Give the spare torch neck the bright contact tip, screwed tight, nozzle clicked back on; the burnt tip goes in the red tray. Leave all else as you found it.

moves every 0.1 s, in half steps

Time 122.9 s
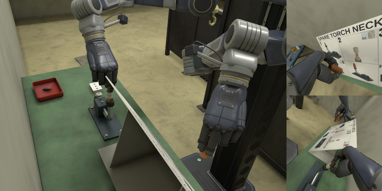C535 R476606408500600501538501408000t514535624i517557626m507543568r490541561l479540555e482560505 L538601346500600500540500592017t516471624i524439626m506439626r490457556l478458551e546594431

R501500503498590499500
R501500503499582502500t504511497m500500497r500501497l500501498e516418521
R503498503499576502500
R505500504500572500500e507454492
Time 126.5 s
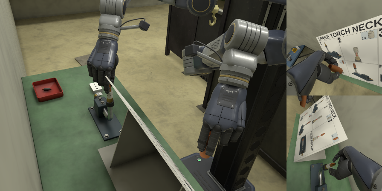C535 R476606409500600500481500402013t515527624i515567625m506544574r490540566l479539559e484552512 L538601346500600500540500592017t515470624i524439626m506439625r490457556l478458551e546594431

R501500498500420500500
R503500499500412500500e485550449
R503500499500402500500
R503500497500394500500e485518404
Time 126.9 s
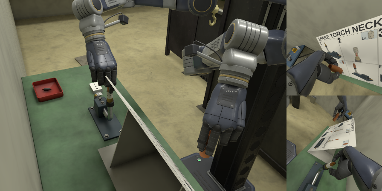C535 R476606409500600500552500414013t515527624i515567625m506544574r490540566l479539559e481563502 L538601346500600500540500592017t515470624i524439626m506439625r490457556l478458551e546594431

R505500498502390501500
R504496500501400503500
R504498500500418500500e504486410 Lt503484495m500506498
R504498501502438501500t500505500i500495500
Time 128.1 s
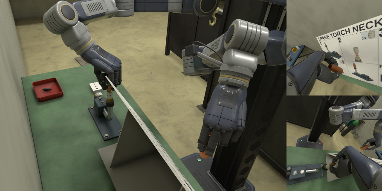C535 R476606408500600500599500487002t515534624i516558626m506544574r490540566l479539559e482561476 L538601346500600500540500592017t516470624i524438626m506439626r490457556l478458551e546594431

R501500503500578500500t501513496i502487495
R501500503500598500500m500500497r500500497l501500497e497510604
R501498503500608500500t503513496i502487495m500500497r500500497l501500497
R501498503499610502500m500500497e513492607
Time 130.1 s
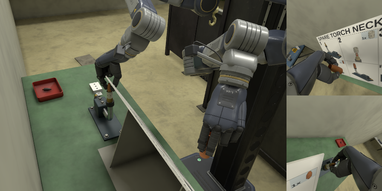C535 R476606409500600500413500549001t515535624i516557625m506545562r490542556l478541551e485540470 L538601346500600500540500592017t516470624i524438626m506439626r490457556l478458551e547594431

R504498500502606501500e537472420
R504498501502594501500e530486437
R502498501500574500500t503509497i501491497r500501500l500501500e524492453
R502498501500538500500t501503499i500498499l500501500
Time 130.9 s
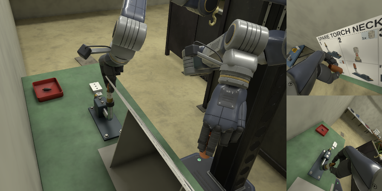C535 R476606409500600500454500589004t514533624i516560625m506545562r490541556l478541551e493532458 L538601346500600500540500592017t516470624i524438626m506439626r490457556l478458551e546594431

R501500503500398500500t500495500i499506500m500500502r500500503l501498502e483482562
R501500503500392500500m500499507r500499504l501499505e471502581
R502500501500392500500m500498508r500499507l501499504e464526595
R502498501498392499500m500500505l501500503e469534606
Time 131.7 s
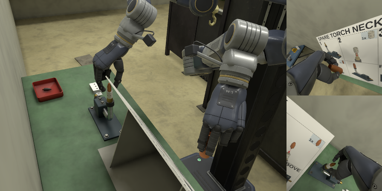C535 R476606409501600501417501445012t515528624i515566625m507544572r490540565l478539558e484538499 L538601346500600500540500592017t516470624i524438626m506439626r490457556l478458551e546594431

R500500500498416499500m500500502r500500501l500500502e506530569
R500500500498422499500
R498498499498426499500
R500500500500428500500
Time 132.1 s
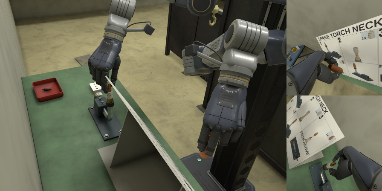C535 R476606409500600500464500407012t515528624i515566625m507544574r490540566l478539559e485546511 L538601346500600500540500592017t516470624i524438626m506439626r490457556l478458551e546594431

R503500499500426500500l501500500e493554502
R503500499500424500500e490552486
R503498499500422500500
R503500499500414500500e485550449
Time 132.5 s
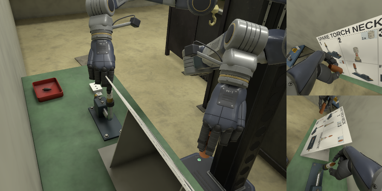C535 R476606409500600500512500401012t515528624i515566625m507544574r490540566l479539559e483558509 L538601346500600500540500592017t516470624i524438626m506439626r490457556l478458551e547594431

R503500499500400500500
R503498499500392500500e484518400
R503498499500392500500
R505500498502402501500
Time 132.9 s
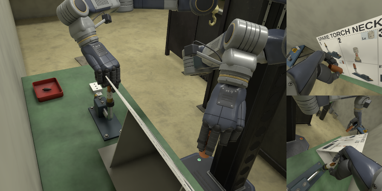C535 R476606409501600500577499436012t515528624i515566625m507544574r490540566l479539559e480563490 L538601346500600500540500592017t516470624i524438626m506439626r490457556l478458551e547593431

R504500500502420501500t501499501i500499500e503484403
R502498501501442503500t500503501i500495500
R502498501501460503500t500504500
R502498501501478503500t500506500i500495500
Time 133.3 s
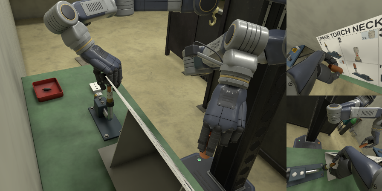C535 R476606408501600500599499488008t515530625i515563626m507544574r490540566l479539559e482561475 L538601346500600500540500592017t516470624i524438626m506439626r490457556l478458551e547594431

R502498501502492501500t500505500i500495500
Rt500504500i501495500
Rt500505500i501494500
Rt500503499i500497499
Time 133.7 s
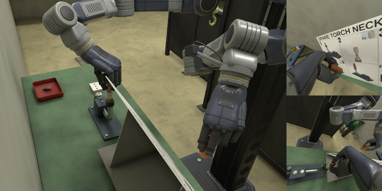C535 R476606408501600500600499492002t515534625i516559626m507544574r490540566l479539559e482560474 L538601346500600500540500592017t516470624i524438626m506439626r490457556l478458551e547594431

R502500501499528502500t501507497i501492497m500500499r500500499l500500499
R501500503499570502500t501512496i502488495m500500497r500500497l500500497e489508575
R501500503499598502500t501513495i502487495l501500497
R501498503500608500500m500500497r500500497e502508614
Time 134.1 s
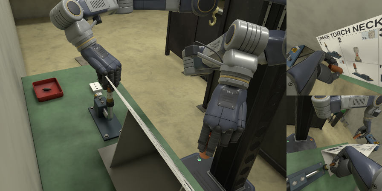C535 R476607408499600501586501450000t512535624i516557625m507544571r490540563l479539557e480562488 L538601346500600500540500592017t516470624i524438626m506439626r490457556l478458551e546594431

R499498502498610499500t505512497i502488496m500500497r500500497l501501498
R499498502498610499500t507512497m500500497l500500498e515480596
R499496502497602501500t509511497m500500497r500500497l500500498e517450575
R503498503499590502500m500500497l500500498e517428551
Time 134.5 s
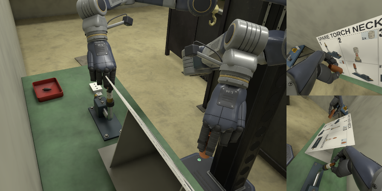C535 R476606408500600501524501403000t511537623i516557625m507544568r490540560l479539555e483557508 L538601346500600500540500592017t516470624i524438626m506439626r490457556l478458551e546594431

R505498504500582500500m500500497r500501497l500501498
R507498503500576500500
R510498502500572500500m500500497r500501498l500501498e507456494
R512498502500568500500t507507498i502490496e496498488
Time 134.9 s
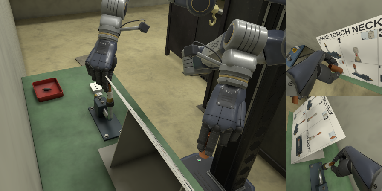C535 R475607409500600501466501406000t512539623i516556625m507544565r490541558l479541552e485543511 L538601346500600500540500592017t516470624i524438626m506439626r490457556l478458551e546594431

R511496500497544501500t503502500i501496499m500500499l501500500e493514489
R511496498499512502500t500498500i500501500m500500502r500500501l500499501
R512496496500494500500t500497500i499502500m500500502
R510498497500490500500t501496500i500503499l500500501
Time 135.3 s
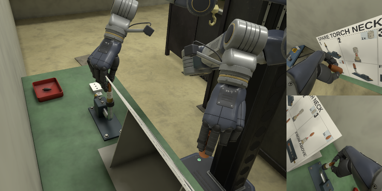C535 R475606409500600500450500414000t511538623i516559626m507544565r490541558l478540552e485545510 L538601346500600500540500592017t516470624i524438626m506439626r490457556l478458551e546594431

R505500498502490501500t501496500i500502499
R503500499501490498500t502492501i499506500m500499503r500500502l500500502
R500498500495488490500t502492501i499506500m500499505r500498503l501498503
R497498503489484479500t502495501i499504500m499500504r500499506l501498503
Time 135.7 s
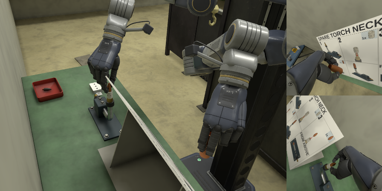C535 R476606409503600499458500409009t513530624i515565625m507543568r490540560l478540554e485548512 L538601346500600500540500592017t516470624i524438626m506439626r490457556l478458551e546594431

R495500502487482472500t502498501i500501500m499501504l501499503
R495500502488482470500m500500502
R496500500489482468500t501499500m500500502r500500502l500500502 Lt500485495
R496500500489482468500m500500502r500500502
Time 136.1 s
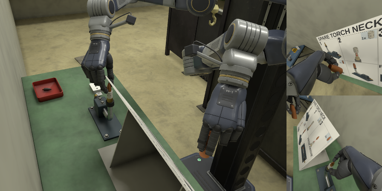C535 R475606409527596492470500404012t515528624i515567625m506544572r490540565l479538558e485561514 L538601346500600500540500592017t516470624i524438626m506439626r490457556l478458551e546594431

R498500499490482469500m500500502l500500501
R498500499493482467500m500500502l500501501
R498502499495482468500
R496502499495482468500
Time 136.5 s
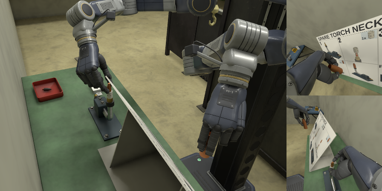C535 R475606409548587491482500402013t515527624i515567625m506543574r490540566l479539559e484572509 L538601346500600500540500592017t515470624i524438626m506439626r490457556l478458551e546594431

R497502497495482468500
R499502497498482467500e493514446
R499504497499482468500
R499504497499484468500 Lt502485496
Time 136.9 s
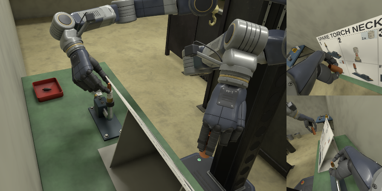C535 R475607409571570498498500400013t515527624i515567625m506543574r490540566l479539559e483576498 L538601346500600500540500592017t515470624i524438626m506439626r490457556l478458551e547594431

R500504496500484466500
R501504496501482468500
R503502497501488479500
hold
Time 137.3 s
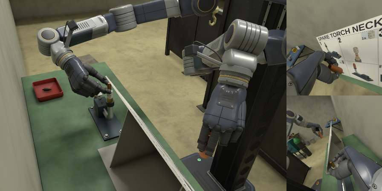C535 R475607408584554507509500400013t515527624i515567625m506543574r490540566l479539559e483578483 L538601346500600500540500592017t515470624i524438626m506439626r490457556l478458551e547594431

hold
hold
R503498503t500502500i500498500
R504498501502498501500t500504500i500496500
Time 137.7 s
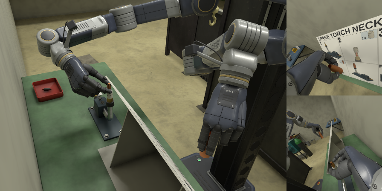C535 R475607409585552508509500400012t515527624i515566625m506543574r490540566l479539559e483578483 L538601346500600500540500592017t515470624i524438626m506439626r490457556l478458551e547594431

Ri500495500
Rt500504500i500495500
Rt500503500i500495500 Lt503484495m500507497
Rt500503500i500495500
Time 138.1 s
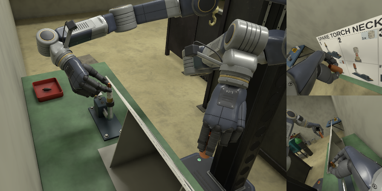C535 R475607409585552509510501400005t515532624i515561626m506544574r490540566l479539559e483578483 L538601346500600500540500592017t515470624i524438626m506439626r490457556l478458551e547594431

Rt500503500i500499500
Rt500504500
Rt500504500
R504498501500502500500t500499500i500497499
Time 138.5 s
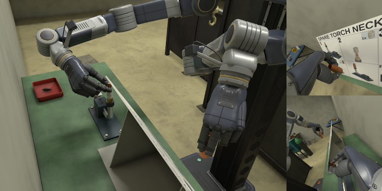C535 R475607409585552509510501400002t515535624i515560626m506544574r490540566l479539559e483578483 L538601346500600500540500592017t516470624i524438626m506439626r490457556l478458551e547594431

R503498503500516500500t501510496i502486495m500500499r500501498l500500499
R502500505500532500500t503522491i505475490m500500497r500500497l500500497e503518576
R503498510499538502500t504530486i506470485l501500497
R503498510499540502500m500500497r500500497
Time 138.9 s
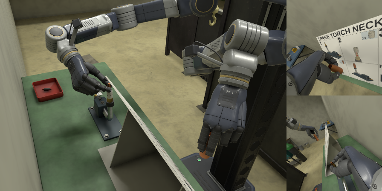C535 R475607409585552496495501400000t515536624i516558625m506544572r490540564l479539557e484581497 L538601346500600500540500592017t516470624i524438626m506439626r490457556l478458551e546594431

R502498507498540499500m500500497r500500497l501501498
R502498507498540499500t505527488m500500497l500500498
R502498507500540500500m500500497r500500497l500500498
R502498507500540500500m500500497l500500498e527508564
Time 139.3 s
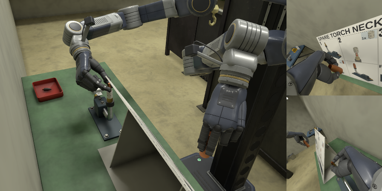C535 R476607409579553468463500407000t513538623i516559626m507544568r491540560l479540554e489586513 L538601346500600500540500592017t516470624i524438626m506439626r490457556l478458551e546594431

R502498507500540500500t506526488m500500497r500500497l500501498
R502500505500540500500
R502500505500540500500m500500497r499501498l500501498
R504500506499540502500i506469484
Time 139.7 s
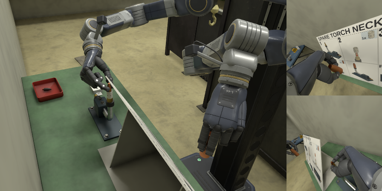C535 R476607409567552447437501422000t513539623i516559626m507544565r490540558l479541552e496587525 L538601346500600500540500592017t516470624i524438626m506439626r490457556l478458551e546594431

R502500505499540502500e521476546
R502500505500536500500m500501499r500502499l500501499
R500498504500524500500t508525489
hold
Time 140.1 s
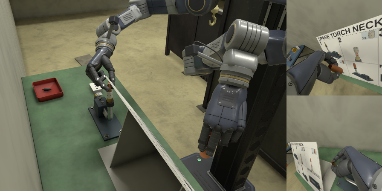C535 R476607409552552433421501439000t512540622i516559626m507545563r490542556l478542551e499581533 L539601346500600500540500592017t516470624i524438626m506439626r490457556l478458551e546594431

hold
hold
R502498501500500500500
hold
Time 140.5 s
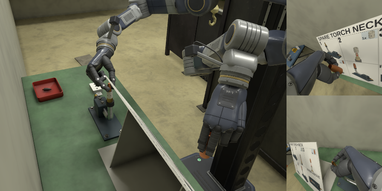C535 R477607409552552432421501439000t513540622i516559626m507545563r490542556l478542550e499581533 L538601346500600500540500592017t516470624i524438626m506439626r490457556l478458551e546594431

hold
Rt509524489
R504498501 Lt501484496
hold
hold
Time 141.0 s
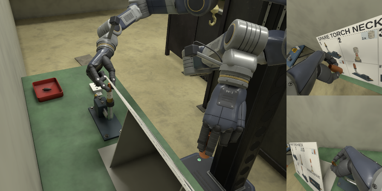C535 R477607409552552432420501439000t514540623i516558626m507545563r490542556l478542550e499581533 L538601346500600500540500592017t516470624i524438626m506439626r490457556l478458551e546594431

hold
Rt508523490i506471486
R499498504t503511496i502485495 Lt501482494i497511496
R493498508502502501500t497499500i500501500 Lm500507497
